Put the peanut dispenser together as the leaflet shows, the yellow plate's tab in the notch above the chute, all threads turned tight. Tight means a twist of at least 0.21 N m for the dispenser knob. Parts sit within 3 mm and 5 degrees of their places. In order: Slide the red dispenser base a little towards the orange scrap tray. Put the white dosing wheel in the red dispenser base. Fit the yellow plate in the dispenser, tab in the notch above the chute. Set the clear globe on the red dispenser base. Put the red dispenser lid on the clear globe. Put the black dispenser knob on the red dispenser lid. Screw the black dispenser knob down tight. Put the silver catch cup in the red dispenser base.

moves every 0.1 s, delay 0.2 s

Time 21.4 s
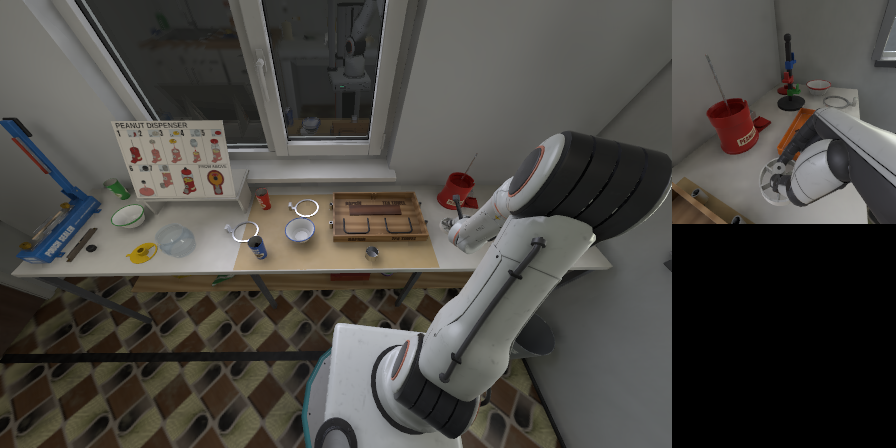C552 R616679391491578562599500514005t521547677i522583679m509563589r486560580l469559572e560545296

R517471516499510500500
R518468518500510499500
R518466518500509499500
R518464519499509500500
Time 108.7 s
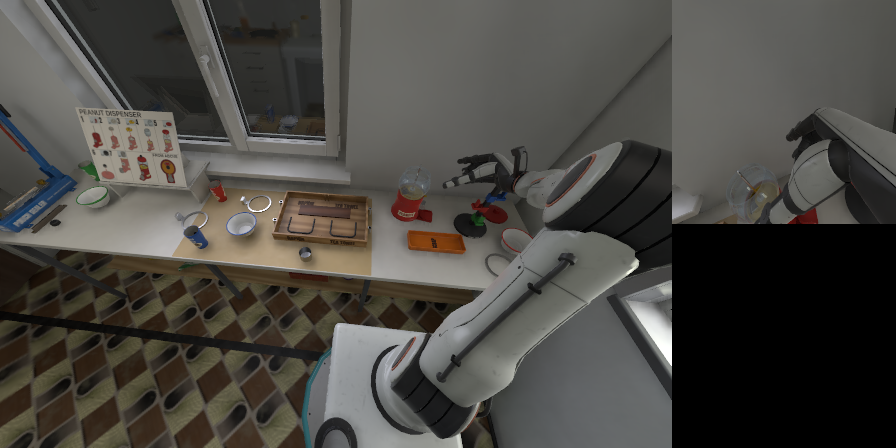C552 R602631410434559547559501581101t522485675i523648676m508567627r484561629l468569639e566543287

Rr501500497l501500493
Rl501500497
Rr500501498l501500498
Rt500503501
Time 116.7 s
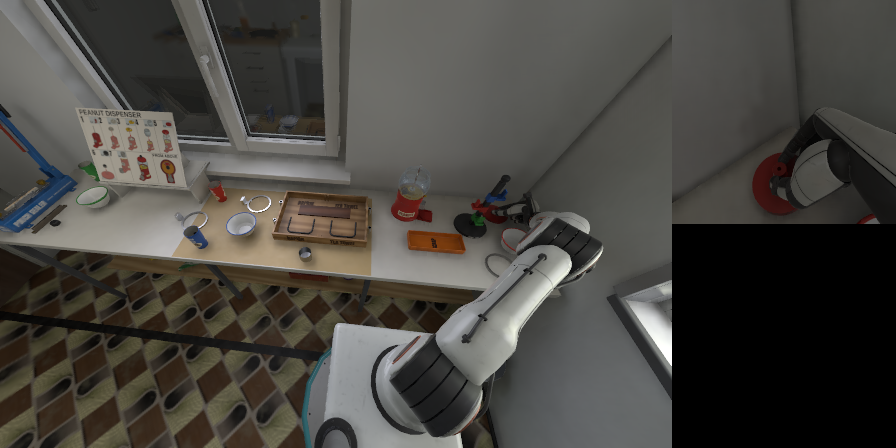C552 R682695420469574559588500547009t522544677i522587678m509562605r486557594l469555585e604598308

R499497499m500500495r500500496l501501497
R499494499r500500496l501501497
R499487500m500500496r500501496l500501497
R499481500m500500496r500501496l500501497
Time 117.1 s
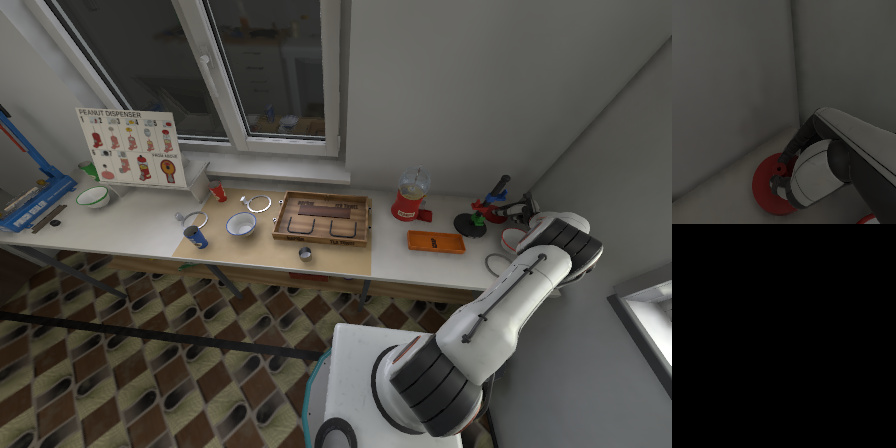C552 R682695420468574559588500547007t522545676i522585678m509562598r486557588l470557579e604598308

R499476499
R499476498m500500496r499501496l500501497
R499479499
R499486499m500501497r499502498l500501498
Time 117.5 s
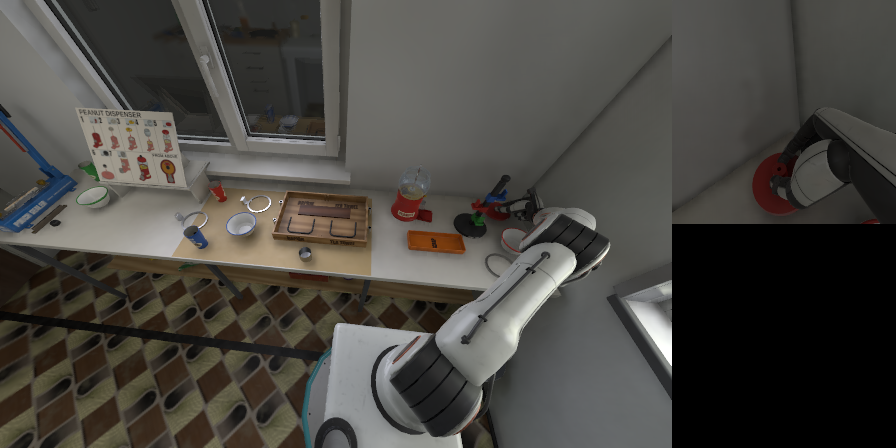C552 R682689420469574559588500547007t521545676i522585678m509562594r486558583l470558575e603594307

R499493500
R499497499m500501498r500502499
hold
hold
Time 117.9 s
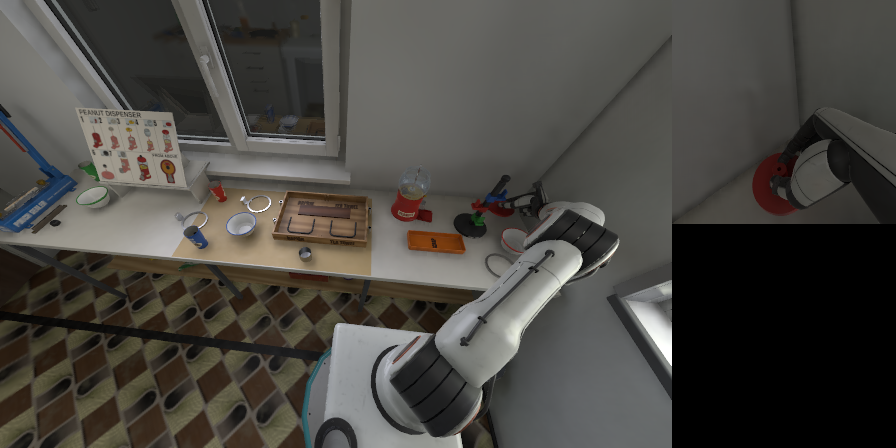C552 R682683420469574559588500547008t521545676i522585678m509563590r486559580l469559573e602590307

R497490500
R495481501
R492466503
R489455503500501500500
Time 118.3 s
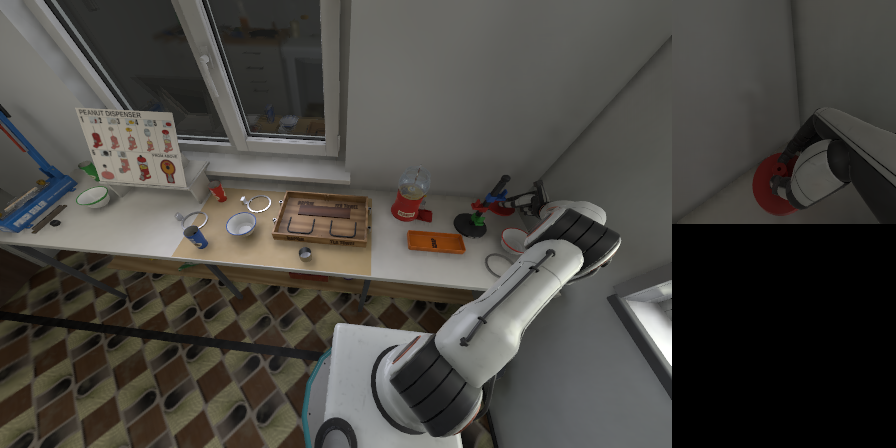C552 R681680420469574559588500547008t521545676i522585678m509564589r486561580l469559573e602589306

R489446504500502500500
R489444503
R491444503499501500500
R492444502499502500500
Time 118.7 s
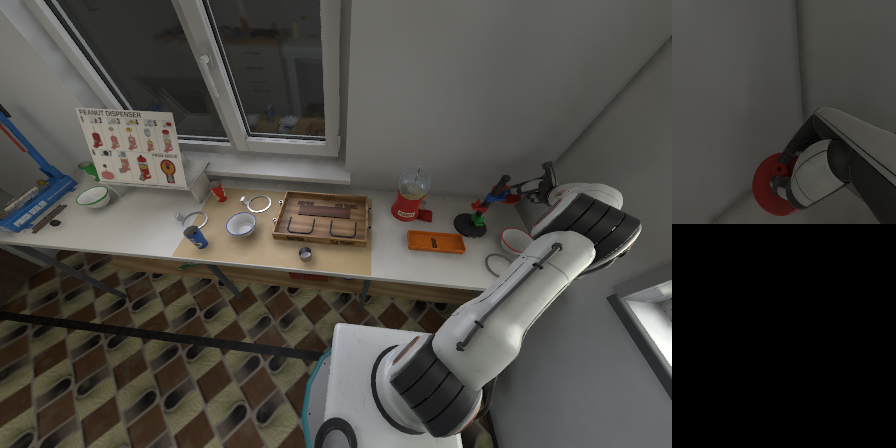C552 R678661422470574560589500545008t521545676i522585678m509564589r486561580l469559573e596578305

R492444501
R491443501500501500500
R490444500500502500500
R487446499500503500500
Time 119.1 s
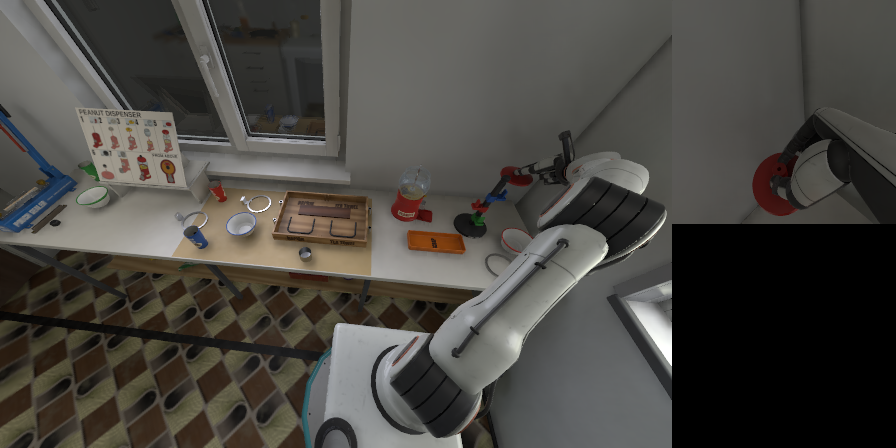C552 R675637423472574561591500542008t521545676i522585678m509564589r486561580l469559573e590566302

R479451498500503500500
R469458499500503500500
R458473501499502500500
R450485502499502500500
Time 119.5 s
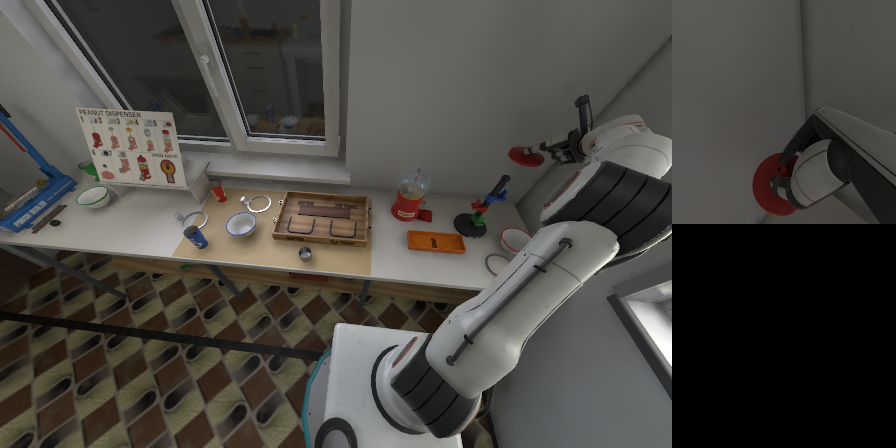C552 R670618423474574562592500538008t521545676i522585678m509564589r486561580l469559573e581556298

R446497503500502500500
R444504505500501500500
R443509506
R444510506499500501500t503514496
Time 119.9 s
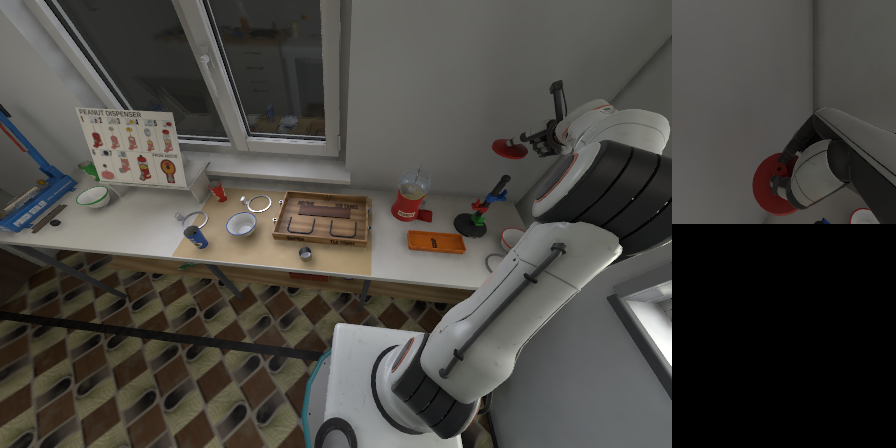C552 R648611425478574563594500534008t521545676i522585678m509564589r486561580l469559573e568546292

R445511506499501501500
R448512506
R450512506
R455510506
